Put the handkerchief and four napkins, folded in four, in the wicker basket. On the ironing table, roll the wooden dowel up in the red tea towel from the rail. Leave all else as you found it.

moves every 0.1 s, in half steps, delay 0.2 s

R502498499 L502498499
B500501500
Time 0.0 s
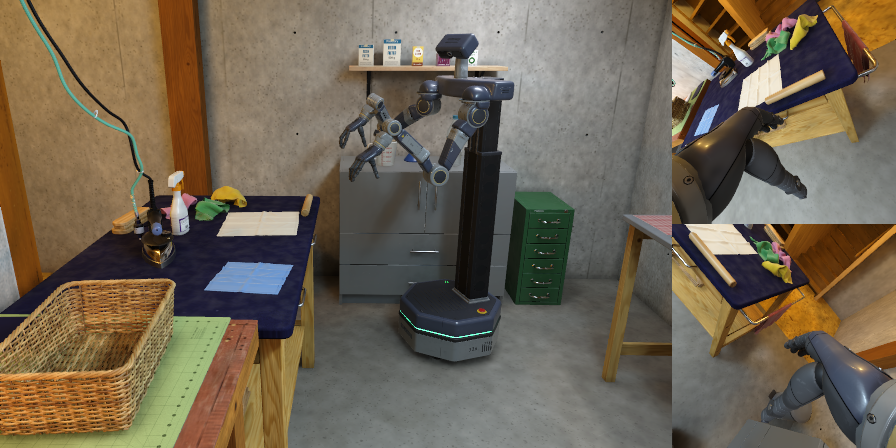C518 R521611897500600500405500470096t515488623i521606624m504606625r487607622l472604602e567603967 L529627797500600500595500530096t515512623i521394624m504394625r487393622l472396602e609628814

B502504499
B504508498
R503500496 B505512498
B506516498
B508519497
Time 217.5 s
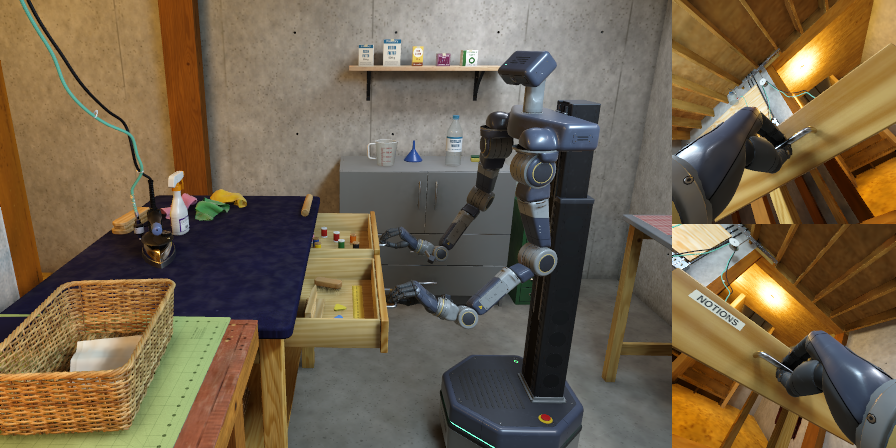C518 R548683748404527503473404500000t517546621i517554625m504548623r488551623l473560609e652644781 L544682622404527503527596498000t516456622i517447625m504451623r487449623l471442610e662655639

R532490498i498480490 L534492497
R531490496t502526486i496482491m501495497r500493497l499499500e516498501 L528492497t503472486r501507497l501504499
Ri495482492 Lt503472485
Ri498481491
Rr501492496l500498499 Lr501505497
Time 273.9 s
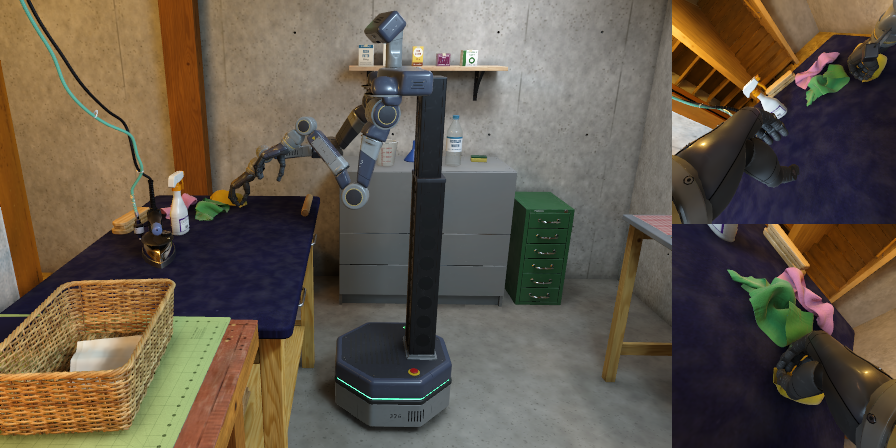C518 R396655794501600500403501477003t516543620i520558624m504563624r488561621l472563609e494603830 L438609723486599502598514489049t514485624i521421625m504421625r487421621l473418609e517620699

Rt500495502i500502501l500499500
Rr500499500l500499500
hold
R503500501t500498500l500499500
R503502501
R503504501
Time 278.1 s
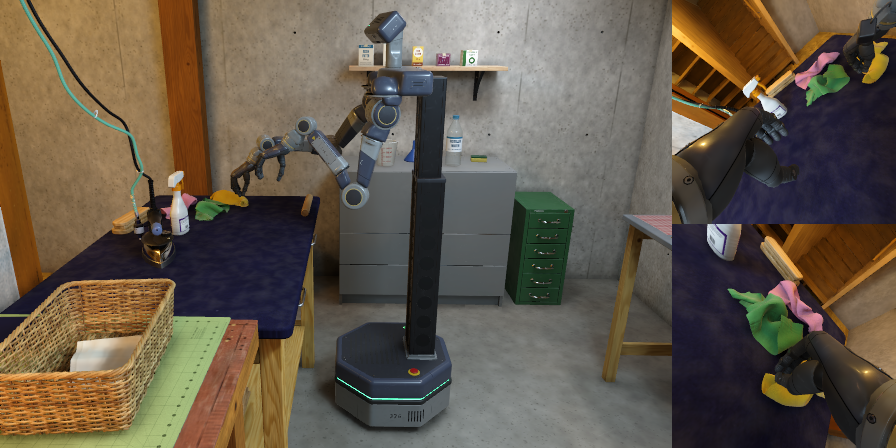C518 R398643792500600500403501477000t515541624i521554626m504553625r488551621l472552609e493602832 L438608723486599502598514489049t514485624i521421625m504421625r487421621l473418609e517620699

R501440515t500490501i500508500m500508501r500510500l500510500
R503456519t500494500i500505500m500505500r500507500l500507500
R501474524500502500500t500490500i500509500m500509500r500510500l501508500
R499490530t500497500i500503500m500503500r500504500l500504500
R501496538500504500500t500492500i500508500m500508500r500508500l500508500
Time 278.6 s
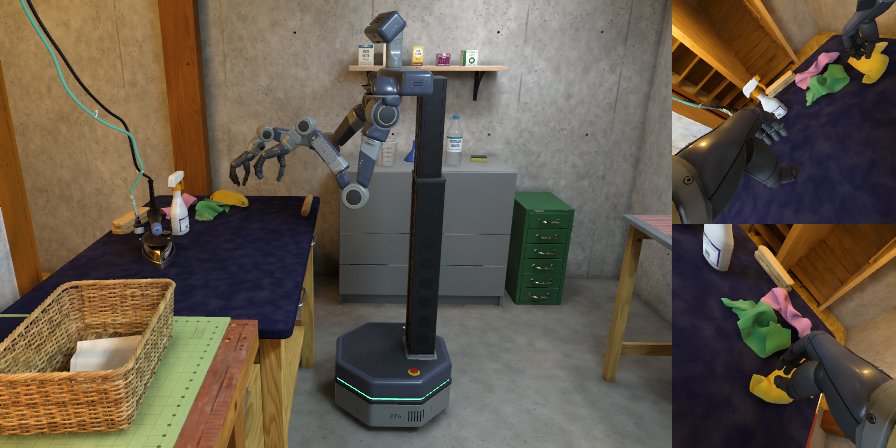C518 R398631796500600500403500477010t515535624i521559625m504559625r488559621l472561609e491599835 L438608723486599502598514489049t514485624i521421625m504421625r487421621l473418609e517620699

R502496544500504500500t500496500i500504500m500503500r500504500l500505500
R501496551500504500500t500492500i500507500m500507500r500507500l500508500
R501496560t500496500i500503500m500503500r500503500l500504500
R500498567500502500500t500493500i500506500m500507500r500506500l500507500e506492526
R500498572500504500500t500497500i500503500m500504500r500503500l500503500
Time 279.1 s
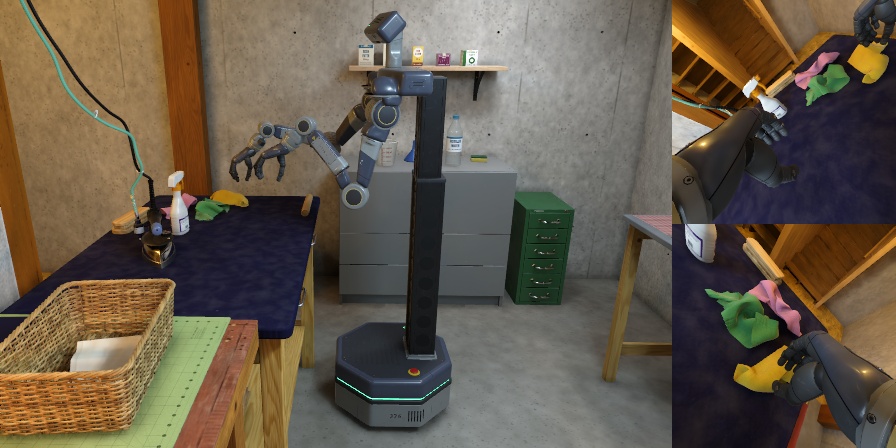C518 R397630807500600500402500480025t515527624i521567625m504567625r488568621l473570609e493599838 L438608723486599502598514489049t514485624i521421625m504421625r487421621l473418609e517620699

R499496579t500494500i500507500m500507500r500507500l500506500
R499498585500504500500i500504500m500503500r500504500l500503500
R500498591500504500500t500493500i500507500m500506500r500506500l500506500
R499498589502504499500i500504500
R500498554
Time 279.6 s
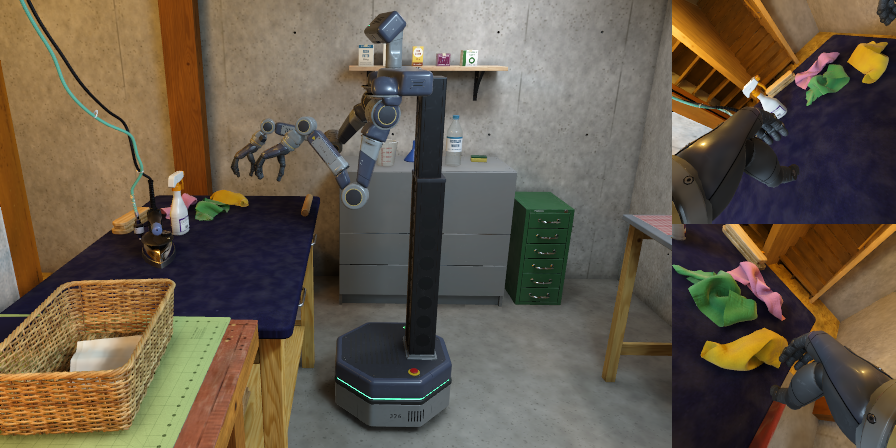C518 R396630830501600500401501484042t514518624i521576625m504576625r488576621l472578609e497597847 L438608723486599502598514489049t514485624i521421625m504421625r487421621l473418609e517620699

R503498514
hold
R503498496
hold
hold
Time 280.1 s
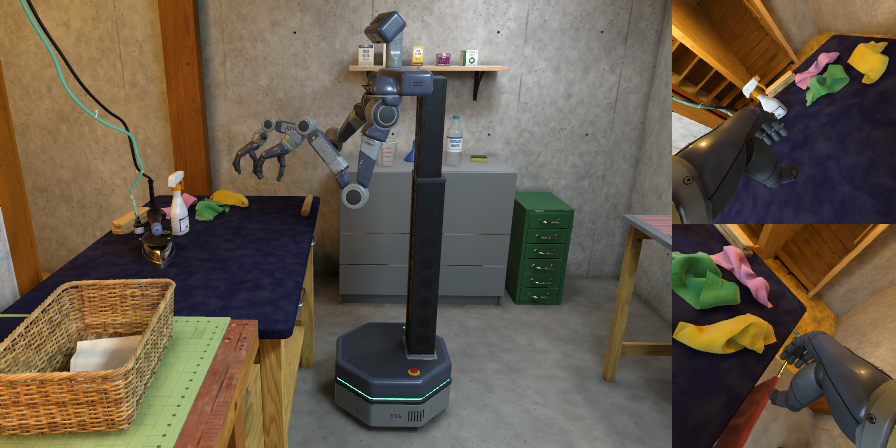C518 R396630840501600500401501485050t514514624i521579625m504579625r488579621l472581609e497596848 L438608723486599502598514489049t514485624i521421625m504421625r487421621l473418609e517620699

B503497505
B510489519
B519478536
B525472547
B526472548
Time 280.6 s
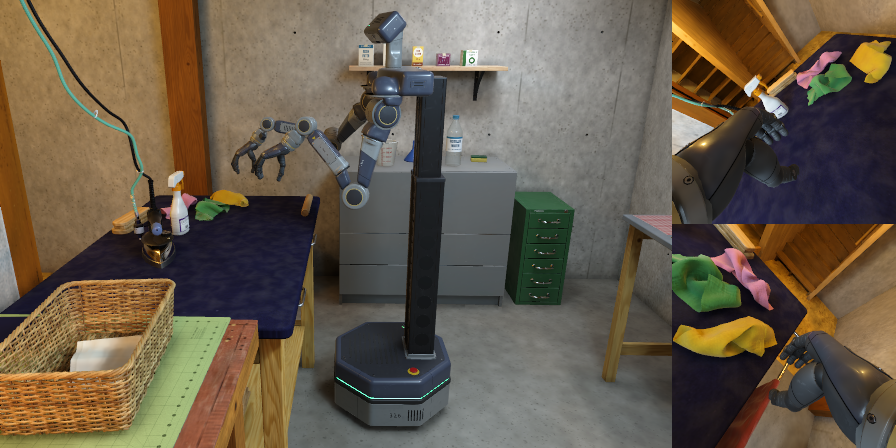C518 R391629836501600501402501481050t514514624i521579625m504579625r488579621l472581609e487596849 L438608720486599501599514493049t514485624i521421625m504421625r487421621l473418609e516620701

B521478537
B511488519
hold
hold
hold
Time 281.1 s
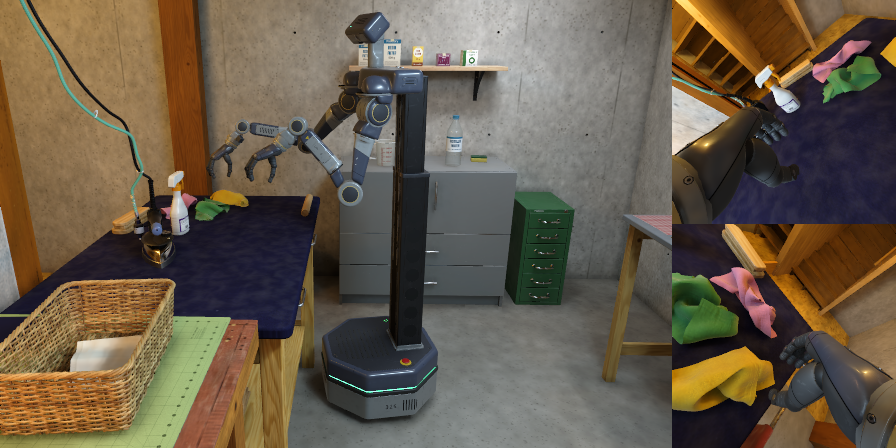C518 R369631826502600500405502469050t514514624i521579625m504579625r488579621l472582609e469596850 L431609718487599499599513506049t514485624i521421625m504421625r487421621l473418609e514620706

hold
hold
hold
hold
hold
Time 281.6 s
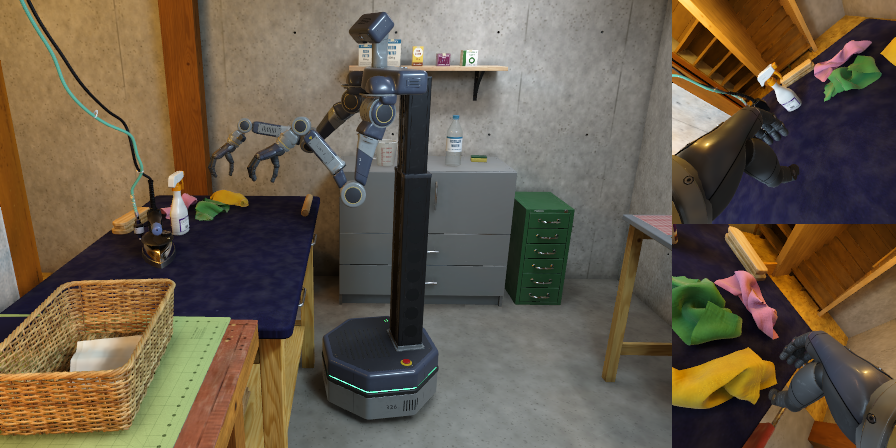C518 R371630825501600501405501469050t514514624i521579625m504579625r488579621l472582609e469596850 L432609717486599499599514506049t514485624i521421625m504421625r487421621l473418609e514620706

hold
R492520502500496500500
R480544505500492500500
R478548506500492500500
R480542505501492502500
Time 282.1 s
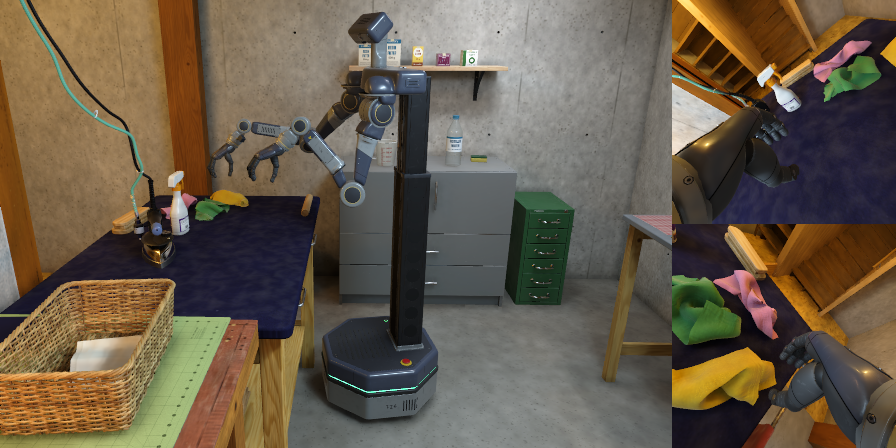C518 R371632826501600501405501467050t514514624i521579625m504579625r488579621l472582609e469596850 L433608717486599499599514506049t514485624i521421625m504421625r487421621l473418609e514620706

R486538503499490503500
R492534502498492501500
R496530500500496500500
R497528499
R497526499
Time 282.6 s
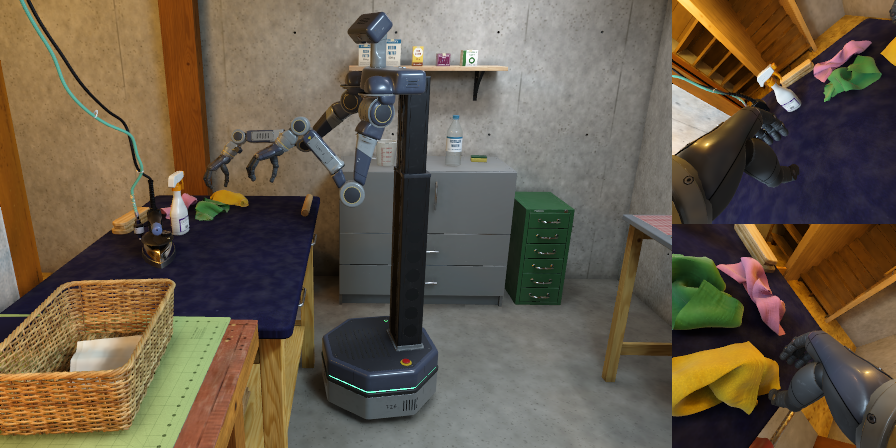C518 R365644827501600500408501460050t514514624i521579625m504579625r488579621l472582609e465594846 L433608717486599499599514506049t514485624i521421625m504421625r487421621l473418609e514620706

R500524500
R500520500
R502520499
R501516497
R502512499
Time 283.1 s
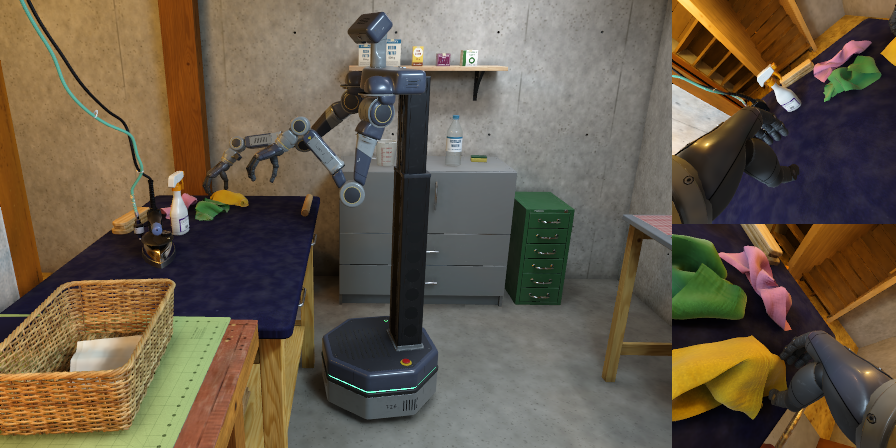C518 R364652827501600500409501459050t514514624i521579625m504579625r488579621l472582609e463593843 L432608717486599499599514506049t514485624i521421625m504421625r487421621l473418609e514620706

hold
hold
R504498498
hold
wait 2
R503500501
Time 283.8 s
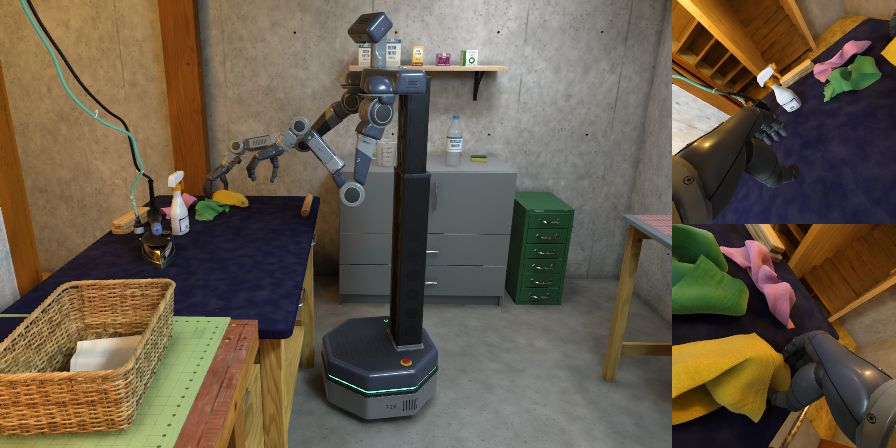C518 R364655827501600500409501459050t514514624i521579625m504579625r488579621l472582609e463593842 L433608717486599499599514506049t514485624i521421625m504421625r487421621l473418609e514620706

R503502501
R502502499
R504502498
R504502498
hold
Rt501500500
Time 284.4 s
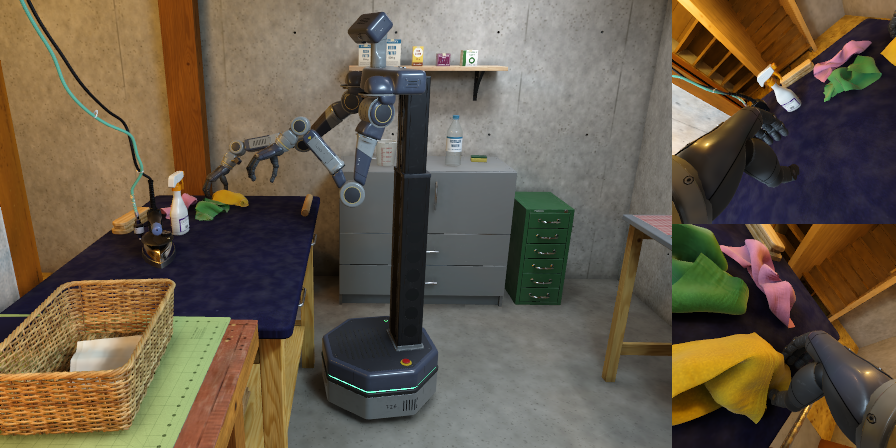C518 R364656827501600500409501459050t514514624i521579625m504579625r488579621l472582609e463593842 L433608717486599499599514506049t514485624i521421625m504421625r487421621l473418609e514620706

Rt501505500i500496500m500496500r500496500l500497500
Rt501506500i500495500r500495500l500496500
Rm500495500
Rt500504500i500496500m500495500r500495500l500496500
Rt500504500i500496500r500496500l500496500
Ri500496500m500496500r500496500l500496500
Rt500504500i500496500m500496500r500496500l500496500
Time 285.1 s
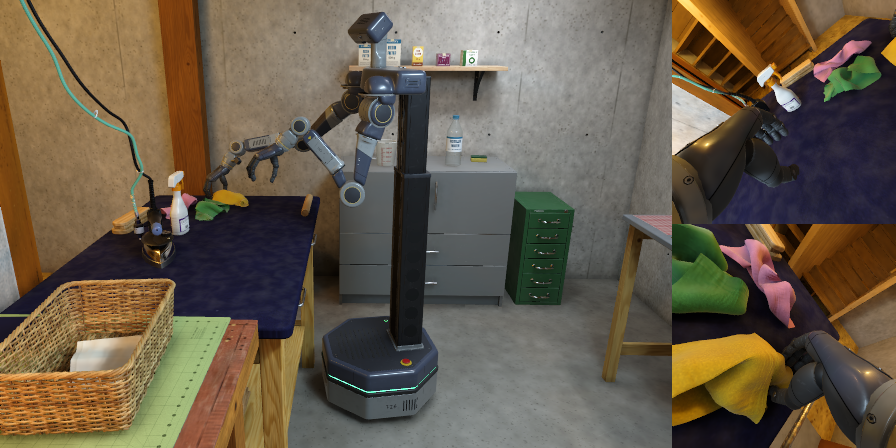C518 R363655827501600500409501459040t515519624i521574625m504574625r488574621l472577609e463593842 L433608717486599499599514506049t514485624i521421625m504421625r487421621l473418609e514620706

Rt500504500i500496500m500496500r500496500l500496500
Rt500504500i500496500m500496500r500496500l500495500
Rt500504500i500496500m500496500r500496500l500495500
Rt500504500i500496500m500496500r500496500l500495500
Rt500504500i500496500m500495500r500496500l500494500
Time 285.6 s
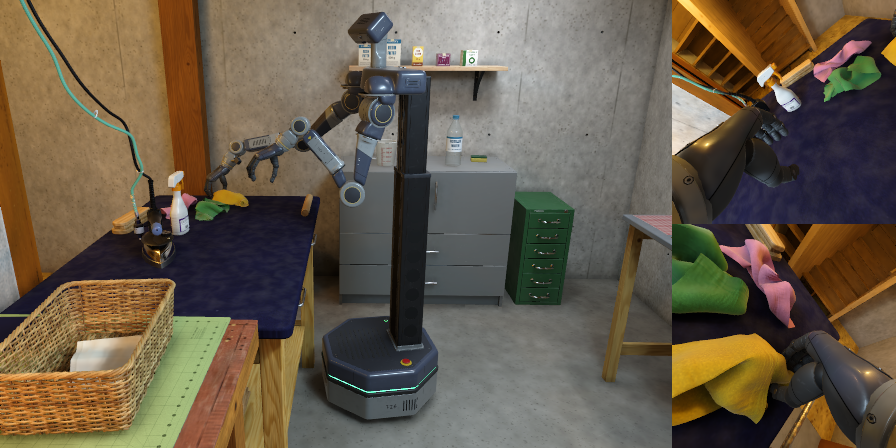C518 R363655827501600500409501459029t515524624i521568625m504567625r488567621l472570609e463593842 L433608717486599499599514506049t514485624i521421625m504421625r487421621l473418609e514620706

Rt500505500i500496500m500495500r500496500l500494500
Rt500505500i500496500m500495500r500496500l500494500
Rt500505500i500495500m500495500r500496500l500494500
Rt500505500i500495500m500495500r500496500l500494500
Rt500505500i500495500m500495500r500496500l500494500
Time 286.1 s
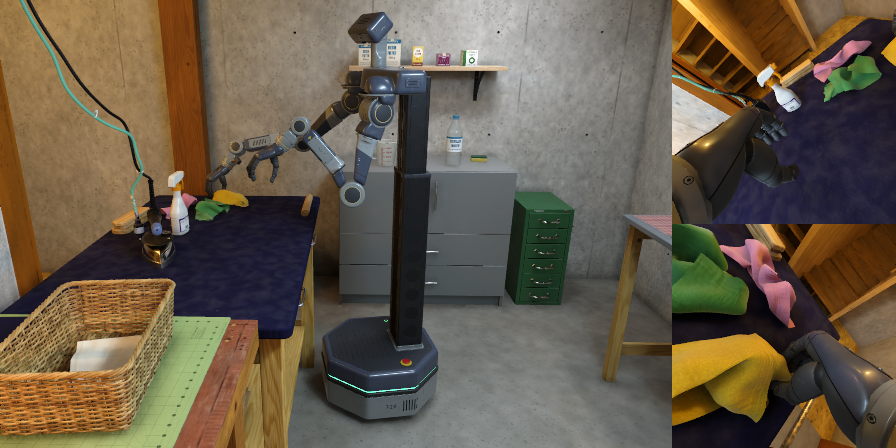C518 R364655827501600500409501459017t515529624i521562625m504560625r488561621l472561609e462593842 L433608717486599499599514506049t514485624i521421625m504421625r487421621l473418609e514620706

Rt500505500i500495500m500495500r500496500l500494500
Rt500506500i500495500m500495500r500496500l500494500
Rt500506500i500495500m500495500r500496500l501494500
Rt500506500i500494500m500495500r500496500
Rt500507499i500494499m500495499r500495500
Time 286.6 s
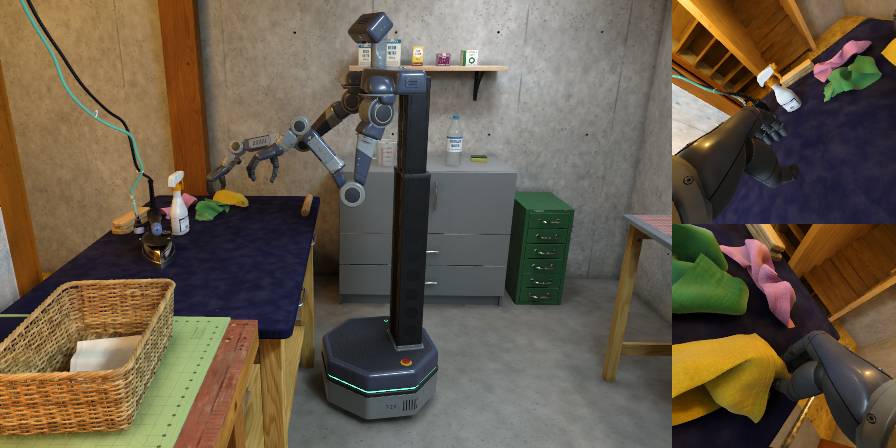C518 R364655827501600500409501459004t515535625i521555626m504552625r488555621l472552610e462593842 L433608717486599499599514506049t514485624i521421625m504421625r487421621l473418609e514620706

Rt500503499i500493498r500495500
Rt501510497r500495500
Rt501515495i499492497m501496498
Rt502520493i499490496m501495497
hold
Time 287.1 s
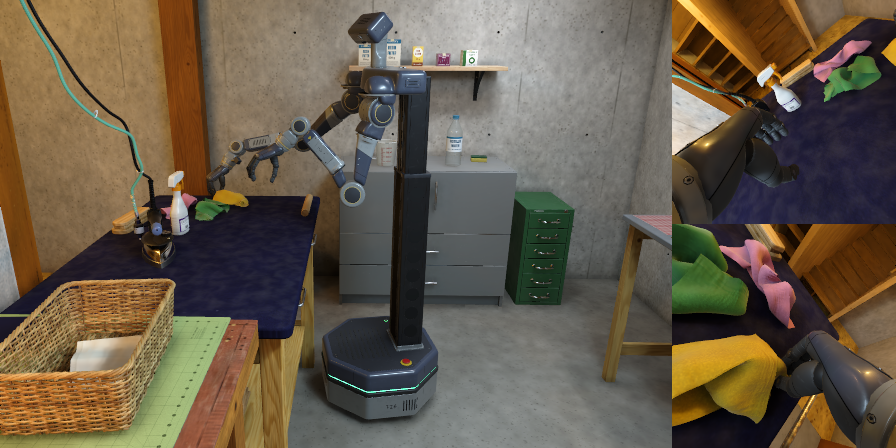C518 R363655827501600500409501459000t515536625i522552626m504550626r488548622l473548610e462593842 L433608717486599499599514506049t514485624i521421625m504421625r487421621l473418609e514620706

hold
hold
hold
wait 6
R506492499
R507480501500502500500
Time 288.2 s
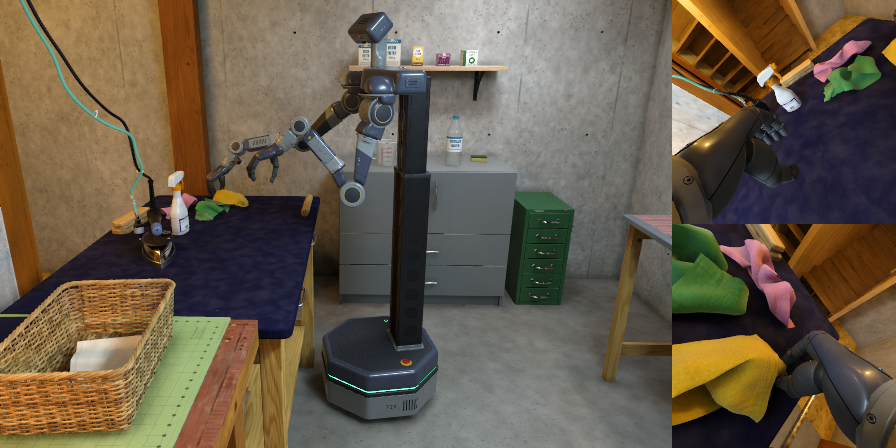C518 R363655827501600500409501459000t515536625i522551626m504550626r488547621l473548610e462593842 L433608717486599499599514506049t514485624i521421625m504421625r487421621l473418609e514620706

R508470503501506502500
R508468503
R509468500498504501500
R506470499498506501500
R506470499500504500500
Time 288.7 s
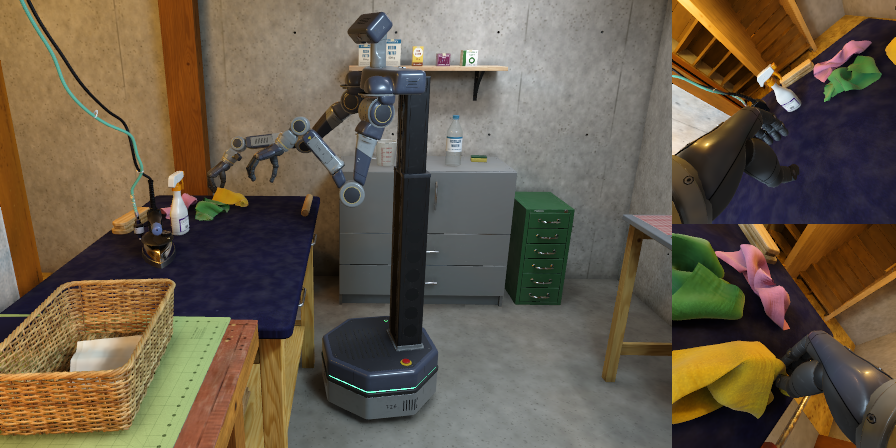C518 R365649828500600501407500462000t515536625i522551626m504550626r488547621l473548610e466595845 L433608717486599499599514506049t514485624i521421625m504421625r487421621l473418609e514620706

R505472502500504500500
R504482500
hold
hold
R502498499
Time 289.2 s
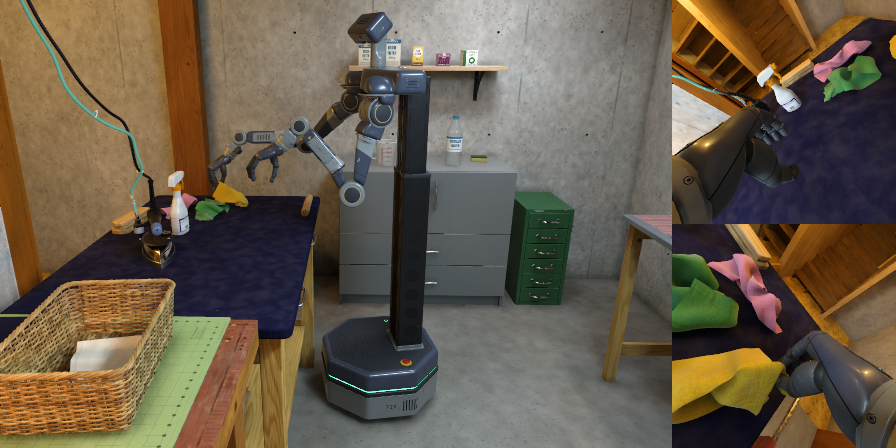C518 R365643828500600500406500465000t515537625i522551626m504550626r488547621l473548610e467596846 L433608717486599499599514506049t514485624i521421625m504421625r487421621l473418609e514620706

hold
R504492498e496494506 L503500501502500499500t501501500i500499500r500499500
R507470496 L500500504511502499500
R511446495499502503500 L498500510518502500500m500499500l500499500
R515436490500504504500 L499502512521502498500t500501500
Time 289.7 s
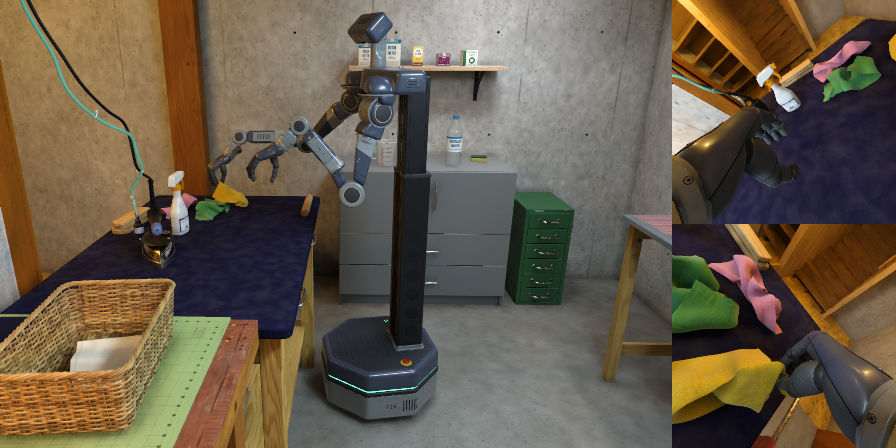C518 R366641827500600500406500465000t515537625i522551626m504550626r488547621l473548610e467595848 L432609718487599503599513506050t515486624i521421625m504421625r487420621l473418609e514620706

R519436488499502503500 L501504511523504497500i500499500r500499500
R519438488499502503500 L498502510523504497500
R520438486499502503500 L499504512521502498500t500501500m500499500l500499500
R523438484499502503500 L499504512521502498500
R526438485497502504500 L500504513524504499500t500501500i500499500r500499500
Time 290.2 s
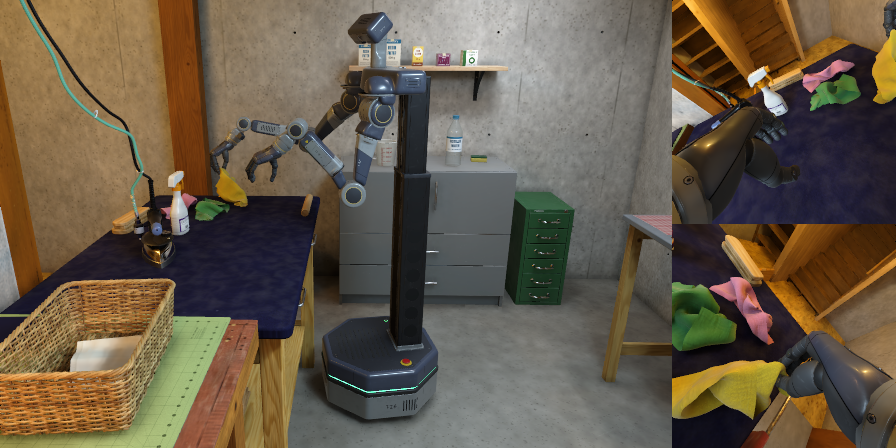C518 R370624824496600499405496468000t515537625i522551626m504550626r488547621l473548610e469595850 L431610722489597524599510505052t515486624i521420625m504420625r487419621l473417609e515621706

R530438483497502504500e502494513 L499504512524504499500
R533438481498500505500 L499504512521502498500t500501500m500499500l500499500
R537436480 L497502513521502498500
R540436478497500504500 L498504514521502498500t500501500i500499500r500499500
R544438476498500505500 L499504512521502498500
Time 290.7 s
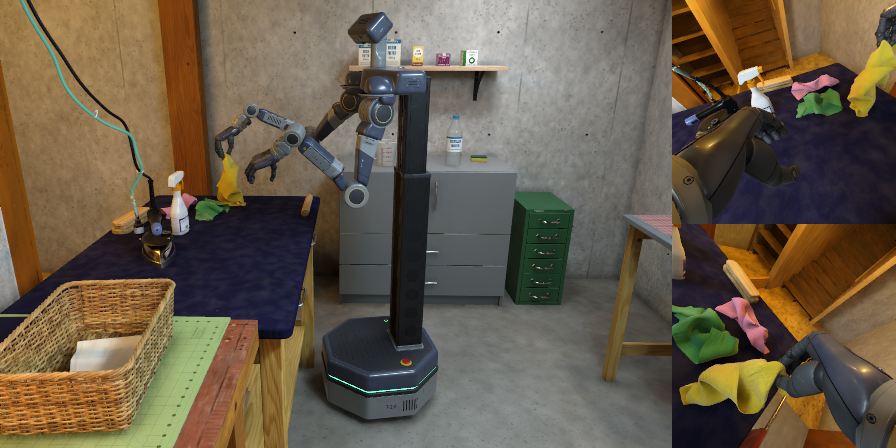C518 R378606819492600498405492469000t515537625i522551626m504550626r488547621l473548610e470595853 L430611727492589545600507504054t515487624i521419625m504419625r487418621l473416609e516621707

R545444473498500505500 L499504512523504497500t500501500
R545450473498500505500 L499504512523504497500
R543456474 L497506513521502498500t500501500i500499500m500499500r500499500l500499500
R540464473499500503500 L498506514522502500500
R540470473497500504500 L500504513524504499500t500501500
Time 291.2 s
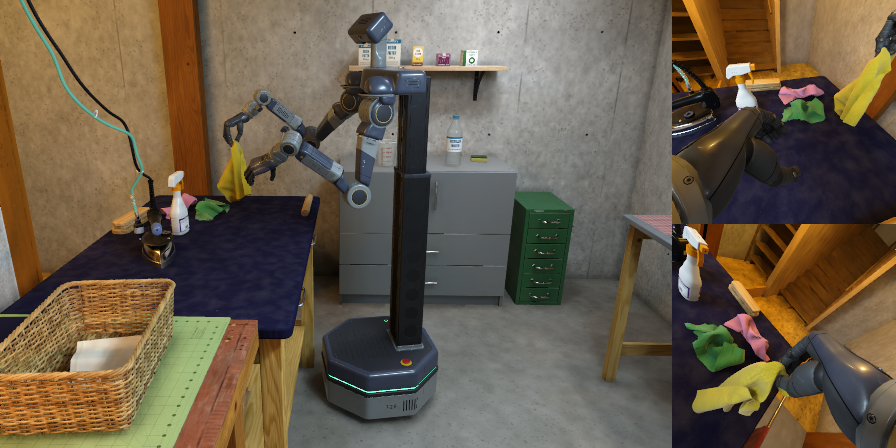C518 R390591812487599496406487469000t515537625i522551626m504550626r488547621l473548610e470595854 L429612731495578563600504503055t515488624i521418625m504418625r487417621l473415609e518622708

R539474474e501498502 L499504512523504497500
R538474472499498503500e496494502 L497506513521502498500t500501500i500499500m500499500r500499500
R538476472500498504500 L498506514521502498500
R537480471499500503500 L500506513521502498500t500501500l500499500
R537482471499500503500 L498504514521502498500
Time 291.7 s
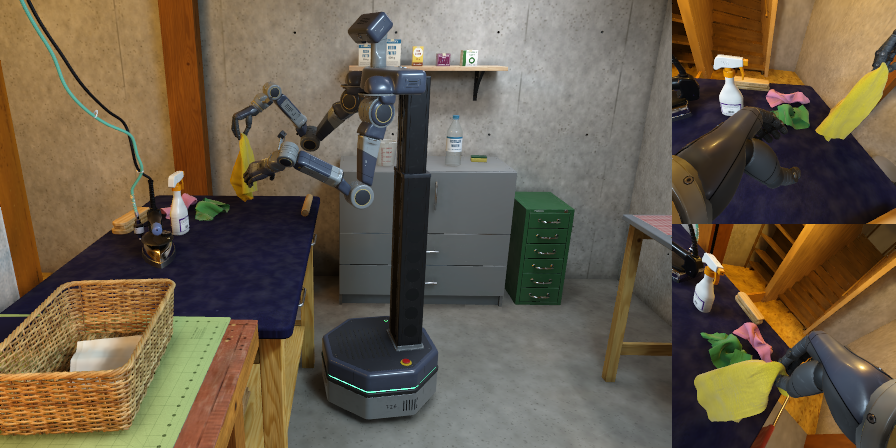C518 R400584805483598495407483469000t515537625i522551626m504550626r488547621l473548610e470595853 L429613735499562579600502500058t515489624i521417625m503417625r487416621l473414609e521623710

R537486471499500503500 L498506514523504497500t500501500i500499500m501499500r500499500
R537490471499500503500 L498506514523504497500
R533492472499500503500 L500506513521502498500
R521496483 L502502508
L501500502503500501500
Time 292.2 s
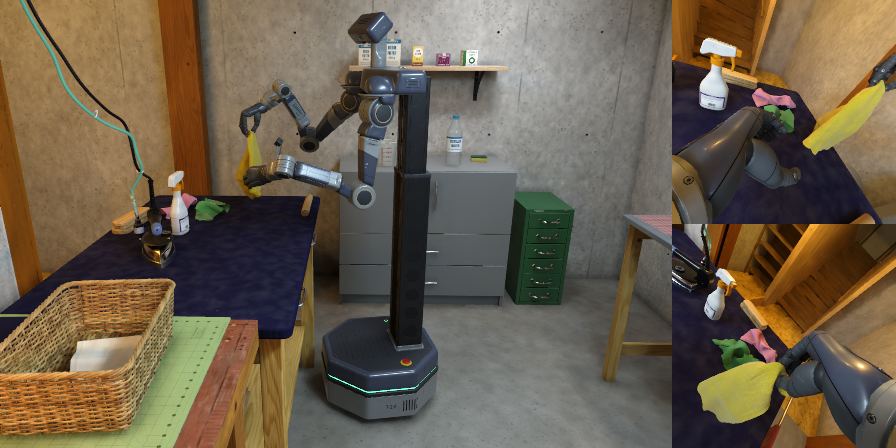C518 R408581798481598494407480469000t515537625i522551626m504550626r488547621l473548610e469595851 L428614740502545589600500498059t515490624i521416625m504416625r487415621l473413609e522623710

hold
R503498501
L503498501
hold
hold
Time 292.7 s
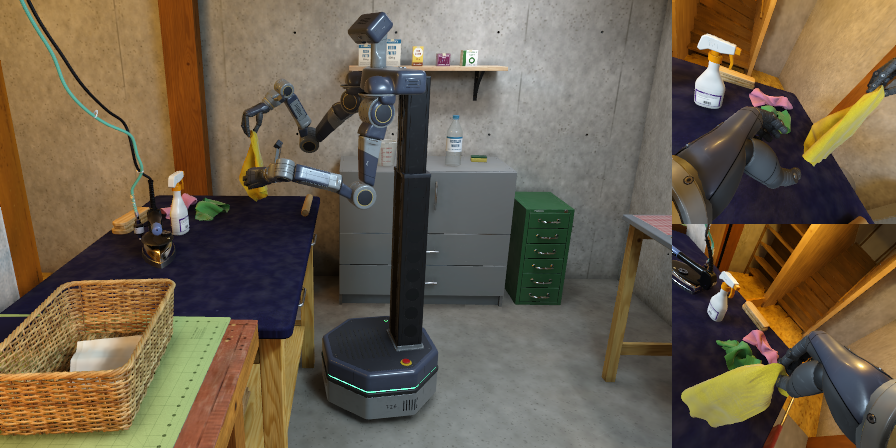C518 R410581796481598494407480469000t515537625i522551626m504550626r488547621l473548610e469596851 L427614740502542591600500498059t515490624i521416625m504416625r487415621l473413609e522623711

hold
hold
hold
hold
hold
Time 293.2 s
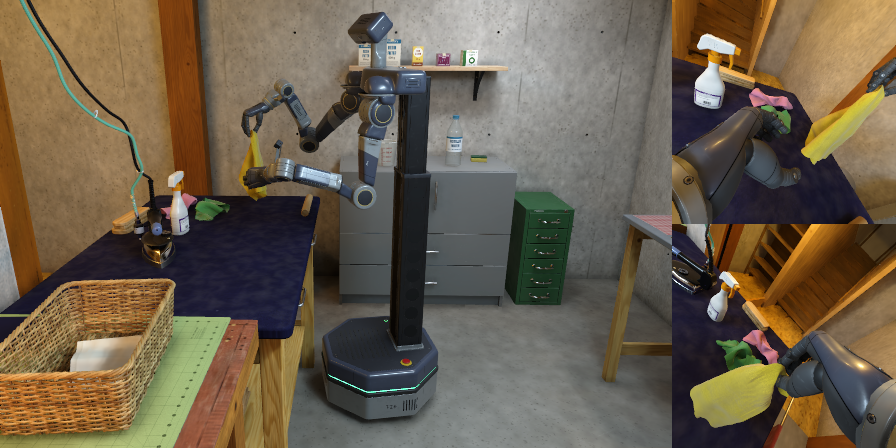C518 R410581796481598494407480469000t515537625i522551626m504550626r488547621l473548610e469596851 L428614740502542591600500498059t515490624i521416625m504416625r487415621l473413609e522623711

hold
hold
hold
hold
hold
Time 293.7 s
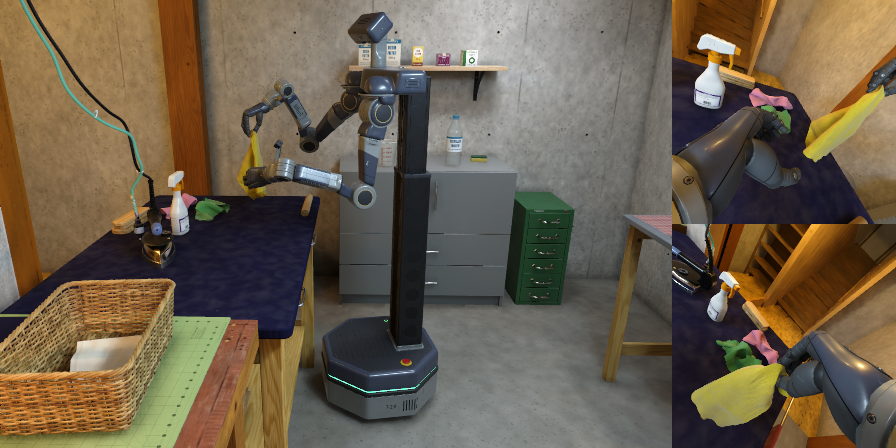C518 R410581796481598494407480469000t515537625i522551626m504550626r488547621l473548610e469596851 L428614740502542590600500498059t515490624i521416625m504416625r487415621l473413609e522623711

hold
hold
hold
hold
hold
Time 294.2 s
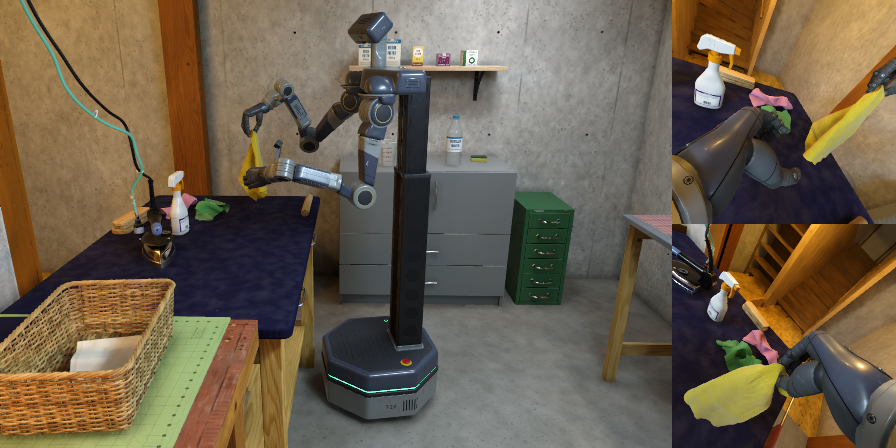C518 R410581796481598494407480469000t515537625i522551626m504550626r488547621l473548610e469596851 L428614740502542590600500498059t515490624i521416625m504416625r487415621l473413609e522623711

hold
hold
hold
hold
hold
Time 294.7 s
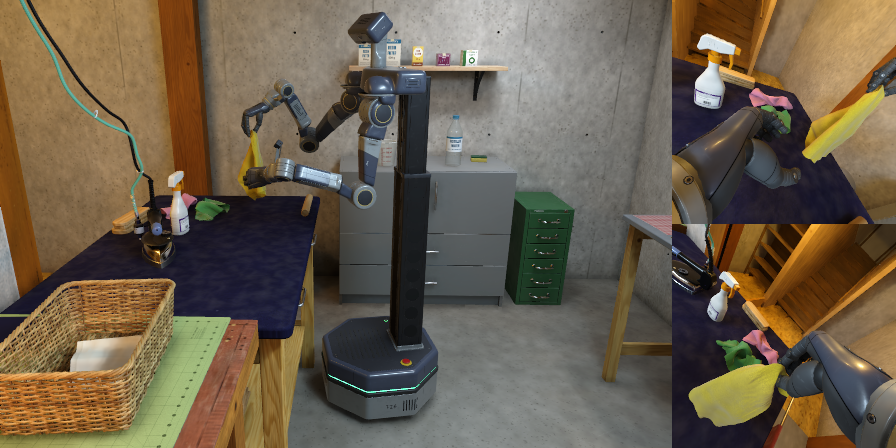C518 R410581796481598494407480469000t515537625i522551626m504550626r488547621l473548610e469596851 L428614740502542590600500498059t515490624i521416625m504416625r487415621l473413609e522623711

hold
hold
hold
hold
hold
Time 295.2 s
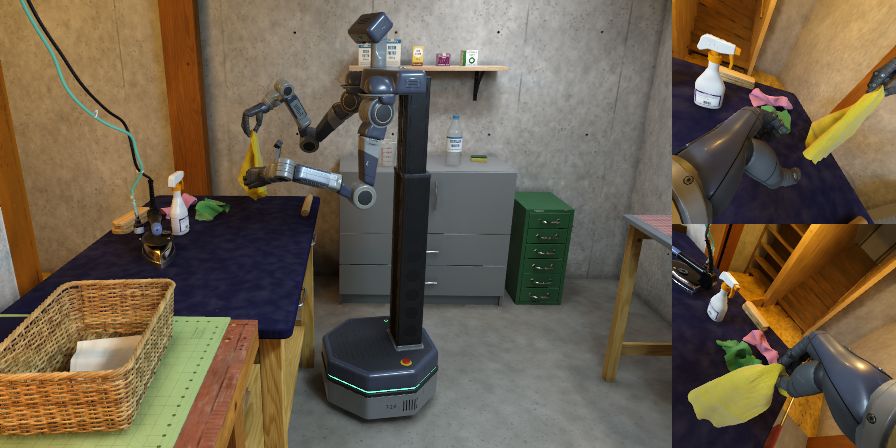C518 R410581796481598494407480469000t515537625i522551626m504550626r488547621l473548610e469596851 L428614740502542590600500498059t515490624i521416625m504416625r487415621l473413609e522623711

R504496498498486501500
R505494497498472501500
R506496499498470501500
R506496499498470501500
R506494499498468501500
R506494499499468503500
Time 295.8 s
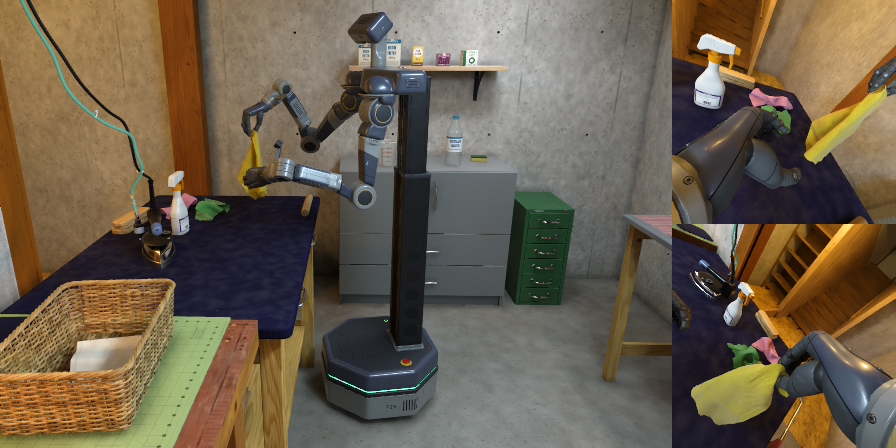C518 R411580796482598489416479450000t515537625i522551626m504550626r488547621l473548610e471596852 L428614740502542590600500498059t515490624i521416625m504416625r487415621l473413609e522623711

R508494498499468503500e504494512
R506494499498470501500
R506494499498470501500
R505494497498468501500
R505494497498468501500
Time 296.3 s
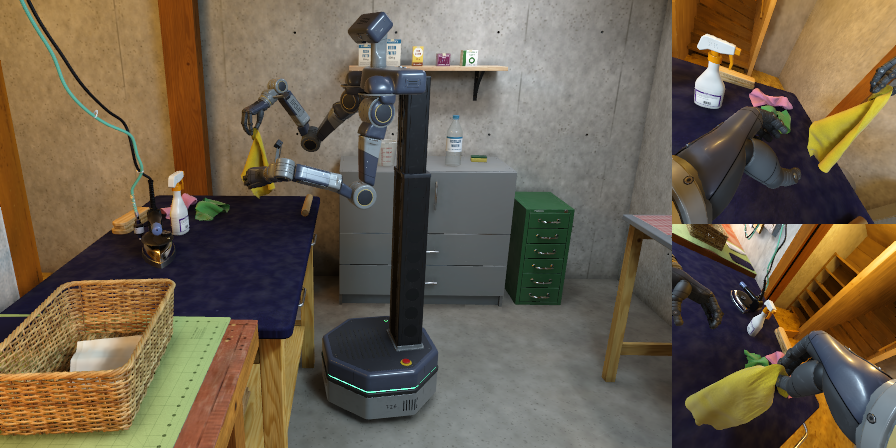C518 R412579795485597483433477429000t515537625i522551626m504550626r488547621l473548610e471595854 L428614740502543590600500498059t515490624i521416625m504416625r487415621l473413609e523623711

R507494496498468501500
R508494498500470500500
R506494499500470500500
R505494497498468501500
R505496497498468501500
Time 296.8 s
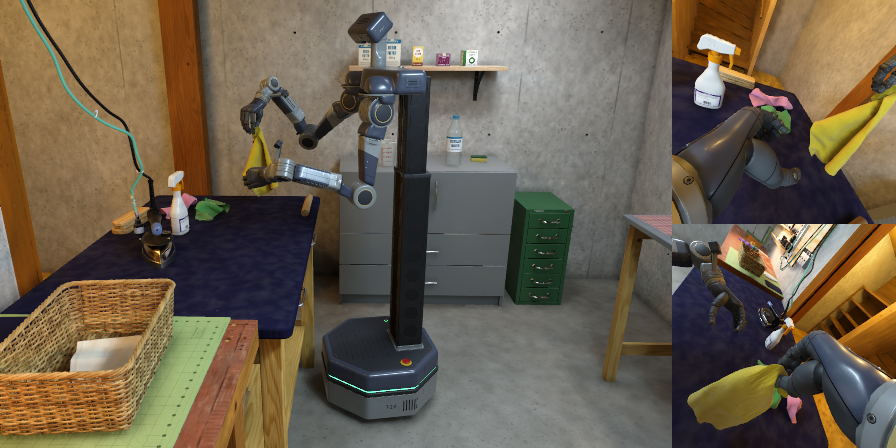C518 R413577795491597478461476411000t515537625i522551626m504550626r488547621l473548610e468592855 L428614740502542590600500498059t515490624i521416625m504416625r487415621l473413609e523623711

R505494497498470501500
R505494497498470501500
R505494497500468500500
R505494497500470500500
R505496497
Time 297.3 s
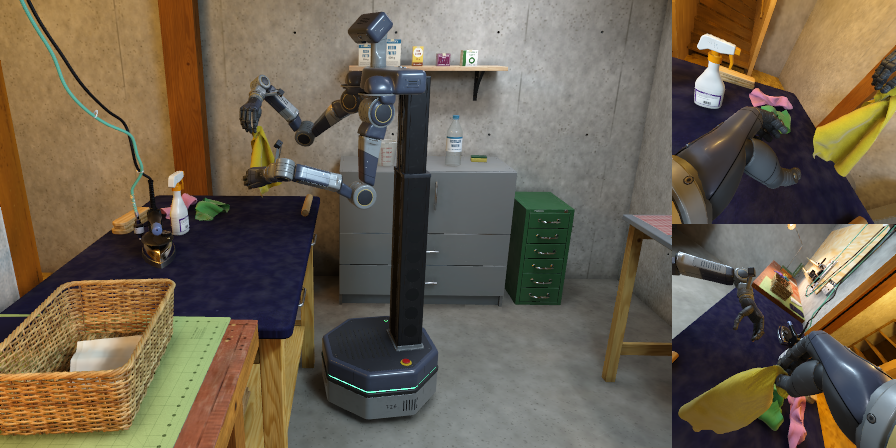C518 R414576794498597474490474404000t515538625i522551626m504550626r488547621l473548610e464588853 L428614740502543590600500498059t515490624i521416625m504416625r487415621l473413609e523623711

R504498500500496500500
hold
hold
R502500499
hold
